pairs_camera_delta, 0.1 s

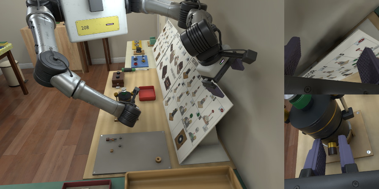R -76 69 920, -15 -7 99, 97 19 16, 24. L 256 -45 581, 64 58 51, -62 78 -10, 94. Base. Camera 1415, -5 -85 -53

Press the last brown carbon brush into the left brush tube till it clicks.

R: position x=-1 y=+1 z=+1 | L: position x=+0 y=+0 z=+0 | base forward=+0 left=+0 turn_left=+0.0
